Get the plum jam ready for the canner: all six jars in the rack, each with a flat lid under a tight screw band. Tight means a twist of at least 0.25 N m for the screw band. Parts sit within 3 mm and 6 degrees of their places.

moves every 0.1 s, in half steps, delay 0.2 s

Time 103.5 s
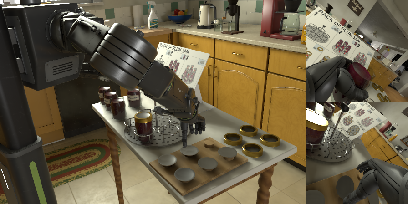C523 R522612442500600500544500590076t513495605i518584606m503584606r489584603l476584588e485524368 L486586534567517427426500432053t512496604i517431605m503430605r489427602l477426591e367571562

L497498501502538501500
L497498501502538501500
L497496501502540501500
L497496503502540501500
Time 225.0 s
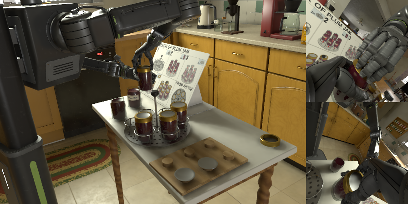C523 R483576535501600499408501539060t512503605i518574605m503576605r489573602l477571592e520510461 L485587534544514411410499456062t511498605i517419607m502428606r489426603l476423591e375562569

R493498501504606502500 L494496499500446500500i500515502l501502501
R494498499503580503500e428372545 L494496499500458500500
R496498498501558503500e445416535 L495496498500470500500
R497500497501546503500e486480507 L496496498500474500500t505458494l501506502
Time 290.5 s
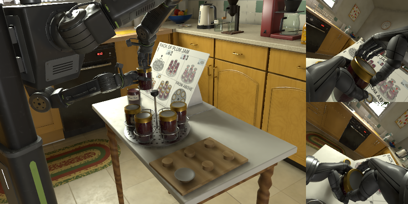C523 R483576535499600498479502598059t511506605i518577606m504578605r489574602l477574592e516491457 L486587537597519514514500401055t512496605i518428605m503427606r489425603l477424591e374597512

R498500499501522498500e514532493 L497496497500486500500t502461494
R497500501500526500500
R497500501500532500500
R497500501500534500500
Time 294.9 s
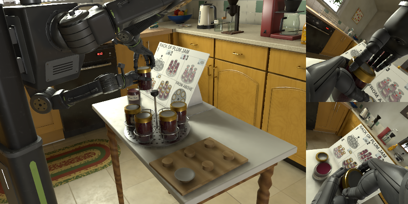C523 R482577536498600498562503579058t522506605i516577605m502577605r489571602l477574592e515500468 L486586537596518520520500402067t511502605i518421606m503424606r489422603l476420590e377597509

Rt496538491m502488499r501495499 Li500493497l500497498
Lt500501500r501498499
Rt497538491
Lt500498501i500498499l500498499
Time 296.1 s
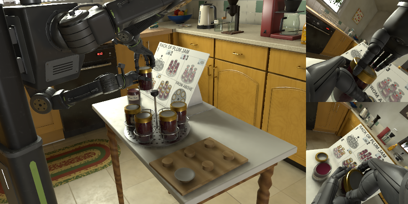C523 R482577536499600498562502578059t512506605i518576605m504578605r489574602l477574592e515500468 L486586537596518520521500402081t513511603i517411604m503410605r490410602l476412586e377597509

R534510467495496502500 L365512493500508500500i500498499e360496519
R565522441490494507500 L349530514501518498500i500499499e328476553
R594536415484492511500 L355556547501532498500e314450595
R607544405483490514500e544546364 L379582582501544498500e327434594
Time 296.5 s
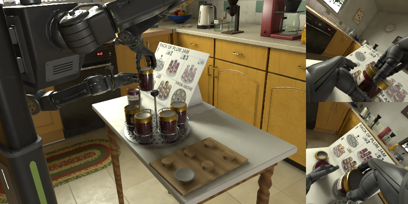C523 R485578534498600497561504579059t512506605i518576606m504578605r489574602l477574592e516500466 L472588535596519518519500402081t513511603i518413605m503410605r490410602l476412586e365598509

R604550408482490512500e538554370 L407604608501552498500e366438561
R584554423485492509500e527564394 L438612617501550498500e425468502
R556554448491494505500e516558435 L467614610500540500500e499512432
R528548471 L487604588499526502500
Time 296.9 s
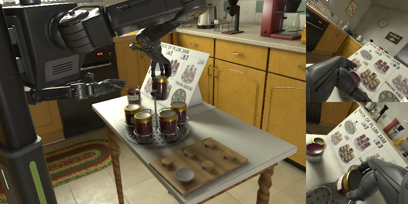C523 R501585521492599488557515581059t511506605i518576606m504578605r489574602l477574592e523505448 L455600546598517497497501400081t513511603i517414605m503410605r490410602l476412586e339590521

R510532487t502538491r501494500 L505580557
L514552528
hold
hold
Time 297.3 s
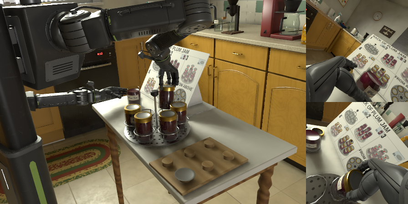C523 R506592516490598485555518582059t511506605i518576606m504578605r489575602l477574592e525513439 L453614559597517482481501402081t513511603i517414605m503410605r490410602l476412586e341593510

hold
hold
hold
Rt503538491
hold
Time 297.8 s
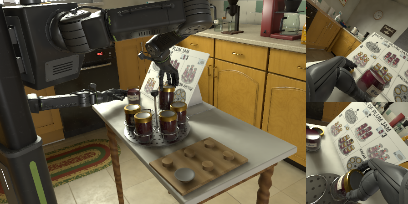C523 R506593516490598485555518582059t511506605i518576606m504578605r490575602l477574592e525514439 L455617560597518482482500402081t513511603i517414605m503410605r490410602l476412586e346594507

R497492501
hold
hold
hold
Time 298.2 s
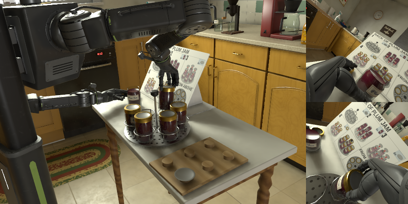C523 R506593516490598485555518582059t512506605i518576606m504578605r490574602l477574592e525514439 L455617560597518482482500402081t513511603i517414605m503410605r490410602l476412586e346594507

hold
R498498499498500499500
R501502498496500498500
R501506498497498497500
R501510498497498497500
R499512497
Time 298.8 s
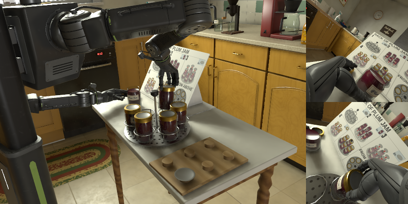C523 R506593516491598484555518582059t512506605i518576606m504578605r490574602l477574592e525513440 L455617560597518482482500402081t513511603i517414605m503410605r490410602l476412586e346594507

R500510500
R501506503498500499500
R503502508
R502500505501500498500
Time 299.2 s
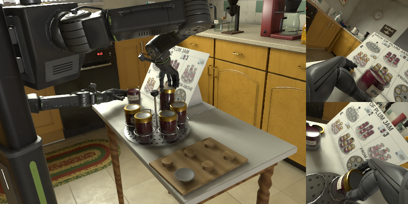C523 R507595516492598483554519582059t512506605i518576606m504578605r490574602l477574592e525514441 L455617560597518482482500402081t513511603i517414605m503410605r490410602l476412586e346594507

R498500499507500494500
R493500490512500492500
R490500487515500491500
R491502485515500491500
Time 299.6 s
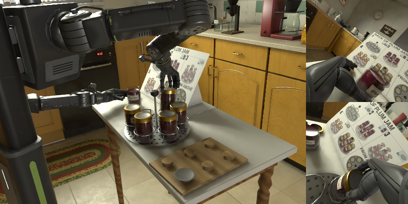C523 R507596516493598483554518582059t512506605i518576606m504578605r490574602l477574592e525515442 L455617560597518482482500402081t513511603i517414605m503410605r490410602l476412586e346594507

R490504487512500492500
R490504487512500492500
R490506487510500493500
R490506487510500493500
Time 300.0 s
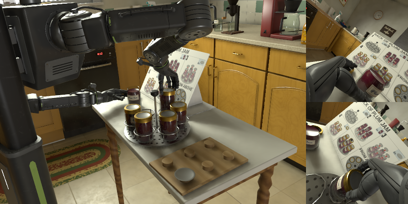C523 R506596515497600491555509583059t513506605i518576606m504578605r490574602l477574592e525517438 L455617560597518482482500402081t513511603i517414605m503410605r490410602l476412586e346594507

R490508489509500495500
R492508492t503538491m500487499
R493512495
R496512498
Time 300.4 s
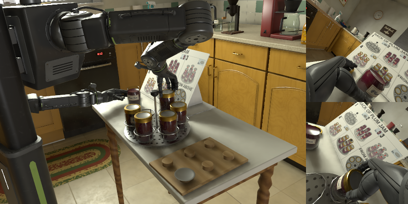C523 R505598513501600496555503583059t513506605i518576606m504578605r490574602l477574592e525520435 L455617560597518482482500402081t513511603i517414605m503410605r490410602l476412586e346594507

R498512499e500502509
R498512499
R496512498
R496512498
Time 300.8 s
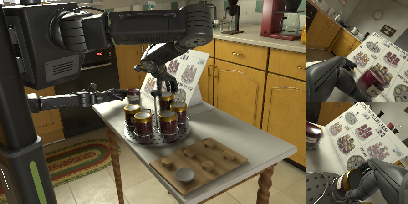C523 R505600513501600497555502583059t514506605i518576606m503578606r490574603l477574592e525522435 L455617560597518482482500402081t513511603i517414605m503410605r490410602l476412586e346594507

R496512498
R498512499
R498508499
R498506499
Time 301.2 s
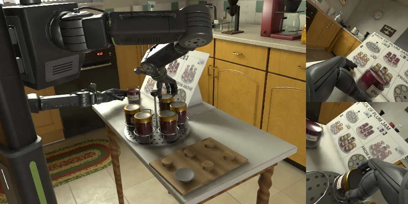C523 R505603513501600497555502583059t514506605i518576606m503578606r490574603l477574592e525522436 L455617560597518482482500402081t513511603i517414605m503410605r490410602l476412586e346594507

Rt500538491
hold
hold
hold
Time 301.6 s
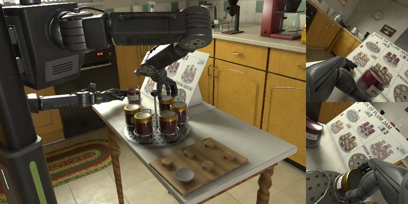C523 R505604513501600498555501583059t514506605i518576606m503578605r490574602l477574592e525523437 L454617560597518482482500402081t513511603i517414605m503410605r490410602l476412586e346594507

R498498499t500535493i499481499m501488499 L524498495
R498496499t500516499i499492501m500495500r500498500 L549498489500502500500
Rt500499500i500501500m500501500r500501500 L570498485e542508538
R498492499t500499500l500501500 L575498483e552510532
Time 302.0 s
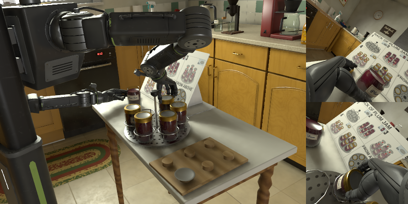C523 R505604513501600498555501583059t513505605i518576605m503578605r489574602l477574592e525523437 L456616560597517482482500402081t513511603i517414605m503410605r490410602l476412586e346594507

R498470499t500499500i500502500m500502500r500502500l500502500 L566498483e552508521
R500448496t500499500i500502500m500502500r500503500l500502499 L552498486500502500500e543506512
R508444486t500497499i500504500m500504500r500504500l500504499 L532498492e529504508
R520456469t500490499i500508499m500509500r500509500l500507497e496490439 Le515502505
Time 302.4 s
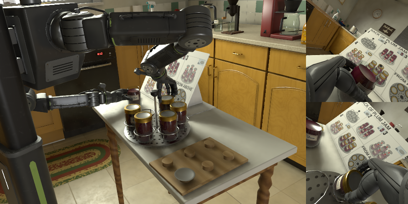C523 R505602513501600497555502583065t513502605i518579606m503580606r489576603l476576591e525523436 L467616558597517481481500402081t513511603i517414605m503410605r490410602l476412586e353596512

R542472433500498500500l500509496
R557482396t499495500i500503500m500503500r500504500 Li500496498
R564488360500496500500i500499501m500499500 Lt500499500i501495498
R558494338502494501500t500501501i500497501m500497500 Lt500498501i501494498
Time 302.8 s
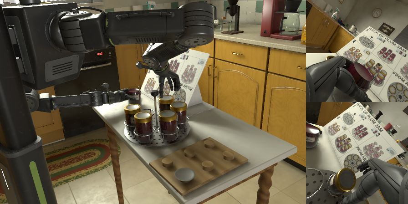C523 R509596507501600497555502584081t513493604i518587605m503589606r489585603l477581589e525520428 L470616557597517481480500402081t513512603i517414605m503410605r490410602l476412586e357596513

R545500323502494501500i500497500m500496499
R532504318502494501500t500501500m500497500 Li500497499
R519510314500492500500m500498500 Li500501500
R508514313500492500500
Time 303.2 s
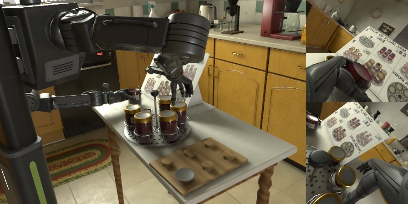C523 R518595483500600498552501585078t513494605i518583606m503585605r489585603l477582589e515523397 L471616557597517481480500402081t513510603i518409604m503410605r490410602l476412586e357596513

R500518312500492500500
R493522313500494500500 Lt501500500
R486526314500494500500 Lt501500500
R480528318500494500500e407398468
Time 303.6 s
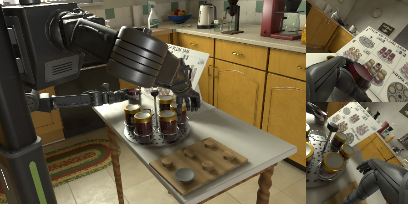C523 R520597454499600499548501588076t513495604i518584605m503584605r489585603l477582589e490525371 L470616557597517481480500402081t513510603i518411604m503410605r490410602l476412586e357596513

R479536320499496497500e407436474 L500500500t499500500
R478546326497498497500
R477558359499498497500
R476562402 Lt500499500
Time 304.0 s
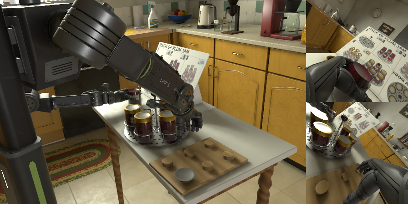C523 R517603426499600500545501589076t513495604i518584605m503584605r489585603l477582589e473512363 L470616557597517481480500402081t513511603i518411604m503410605r490410602l476412586e357596513

R481550448
hold
R496514494498498499500
R496504498
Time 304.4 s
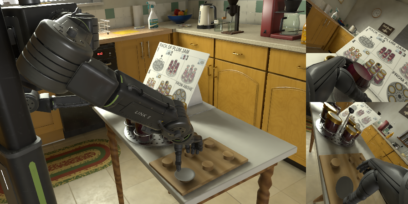C523 R514611411500600500545500589076t513495604i518584605m503584605r489585603l477582589e458520359 L470616556597517481480500402081t512510603i518411604m503410605r490410602l476412586e357597513

hold
hold
hold
hold
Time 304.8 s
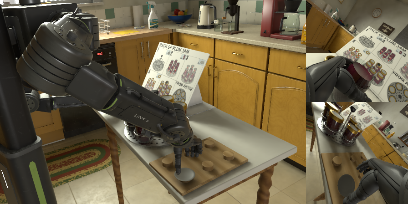C523 R514612410500600500544500590076t513495604i518584605m503584605r489585603l477582589e458521359 L471616557597517481480500402081t513510603i518411604m503410605r490410602l476412586e357597513

R499500502
R501500503 L498502504
hold
hold
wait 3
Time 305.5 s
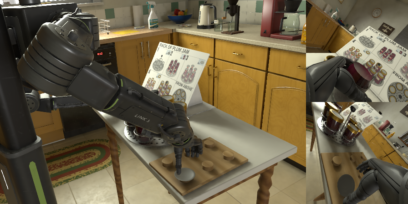C523 R515613410500600500544500590076t513495604i518584605m503584605r489585603l477582589e458522359 L471617557597517481480500402081t513510603i518411604m503410605r490410602l476412586e357597513

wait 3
R497520501 Lt500493501i500505501m501503500r500503500l500502501
R500540500 Lt500490501i500510501m501505500r500506500l500504502
R500556500 Lt500491501m500505500
R500558500 Lt500499500i500507500m500506500r500505500
R499550502 Lt500501500i500507500m500506500r500506500
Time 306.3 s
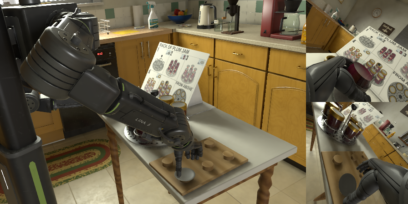C523 R515616410500600500544500590076t513495604i518584605m503584605r489585603l477582589e459523359 L471617557597517481480500402075t513503604i518418605m504414605r490415602l477415587e357597513

R497538501 Li500507500m500505500r500506500
R497524501 Li500507500m500505500r500506500l500497498
Li500506500m500505500r500506500
Li500502500m500505500r500506500
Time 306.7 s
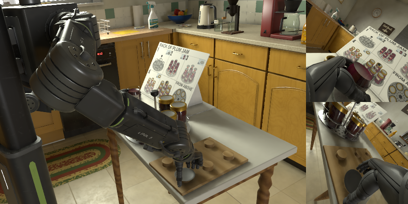C523 R515624410500600500544500590076t513495604i518584605m503584605r489585603l477582589e461529360 L471617557597517481480500402067t513504604i518427605m503420605r490421602l477416587e357597513

Lm500505500r500505500
Lm500505500r499500500
Lm500505500
Lm500505500
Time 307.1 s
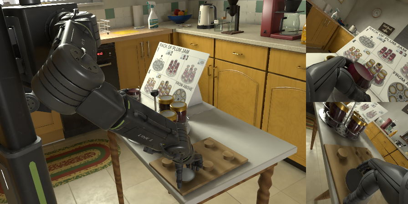C523 R515625410500600500544500590076t513495604i518584605m503584605r489585603l477582589e461530360 L471617557597517481480500402064t513504604i518429605m504427605r490427602l477413585e357597513

Lt500489501i500505500m500501500r500501500l500513506
Rt500504500i500496500m500497500r500499499l500497501 Lt501471500i499514499m500506499r500504500l500516507
Rt500510500i500491500m500492500r500493499l500492503 Lt502455493i499523496m500511498r501506500l500514505
Rt500513500i500487500m500488500r500489500l500489503 Lt503453490i499527495m500514497r501508500
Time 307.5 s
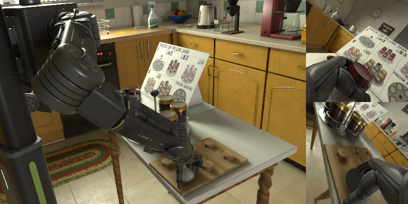C523 R515625410500600500544500590076t513495604i518583605m503584605r489584603l477582589e461530360 L471617557597517481480500402059t513501604i518430605m504429605r489426602l476419589e357597513

Rt500512500i500489500m500488500r500488500l499495501 Li499527494m500515496r501509500l501504501
Rt500504500i500498500m500499500l499499499 Ll501505501
Rt500502500i500499500m500502500r500494500l499501499 Lt502457491m500515497
Rt500504500i500497500m500501500l499500498 L497500501
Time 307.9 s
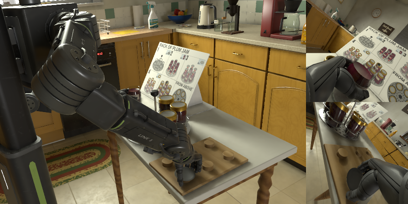C523 R515625410500600500544500590051t513507604i518571605m503571605r489572602l478569593e461530360 L471617557597517481480501402054t514496604i517430605m503429605r490427602l476425591e357597513

Rr500496500l499499498
hold
hold
R499484502t501503500 L497484501e490494517
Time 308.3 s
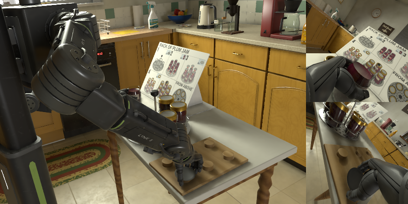C523 R515625410500600500544500590052t512508604i518571605m503572605r489567602l477567592e461530360 L471616557597517481480501402054t514496604i517430605m503429605r489427602l476426591e357597513

R498470504 L498470499t500457490e483490534
R500460509 L502456496e478488545
R502456521 L505448489500502500500
R508450545 L515434472500514500500
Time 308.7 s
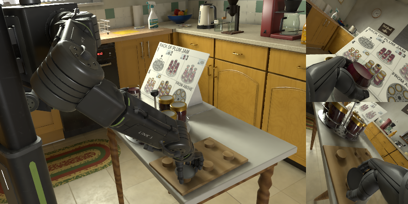C523 R515623410500600500544500590051t513508604i518571605m503572605r489566602l477567591e461529360 L471614557597518481480501402054t514496604i516430605m503429605r489427602l476426591e356596514

R514444572 L524424456500528500500
R513446589e603416530 L526432455500542500500
R510454596 L523448462500552500500
R507460599504500502500e575464529 L517460471500558500500
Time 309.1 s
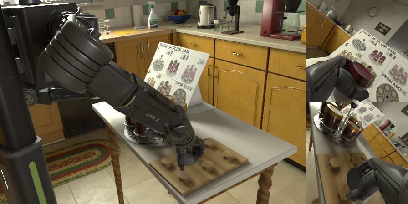C523 R517615417500600499544501590051t513508604i518571605m503572605r489566602l477567591e466521360 L473604552595517474473501404054t513496604i516430605m503429605r489427602l476426591e353593525

R503460606e536516512 L517462472500564500500
R504452624504500500500e522560505 L520458469500580500500
R505444642e532576512 L527456464502596501500
R503438657e561576531 L532452462502608501500
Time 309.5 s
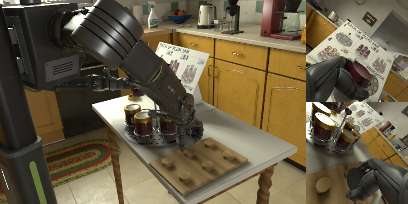C523 R518609432499600500544501590051t513508604i518571605m503572605r489566602l477567591e479514365 L477598546583517446445501416054t513496604i516430605m503429605r489427602l476426591e354584545

R499436666 L532450462501608503500
R492434667e618528578 L532448462503596503500
R483432667 L527452464503578503500t500457491i501527495m501514497r500508499l502504501
R473430665 L517464472503550503500
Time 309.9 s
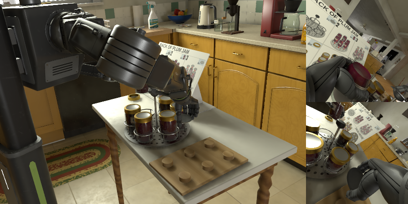C523 R518600457499600500544501590051t513508604i518571605m503572605r489566602l477567591e487525369 L482592538543516411410501456054t513496604i516430605m503429605r489427602l476426591e368568565

R462430665
R452428663 L501490494502512501500
R444428661 L498494499
R435426657
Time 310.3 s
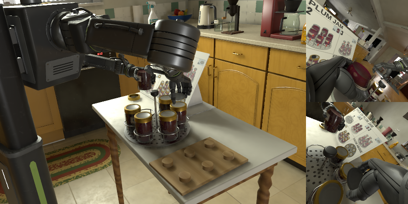C523 R515590482500600500544500590051t513508604i518571605m503572605r489566602l477567591e507524386 L484587533518517403402500482054t512496604i517430605m503429605r489427602l476425591e382559569

R428426654
R418424647e543446690
R409424641e524442690
R403424636e504434685
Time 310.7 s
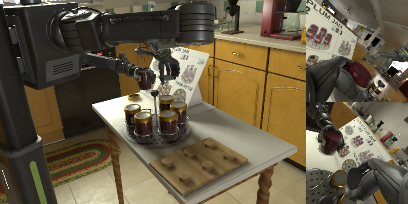C523 R506579506500600500544500590051t513508604i518571605m503572605r489566602l477567591e522518413 L484587533516517403401500483054t512496604i517430605m503429605r489427602l476425591e383559569

R400426627e484432676
R407434608
R422446584
R447464551
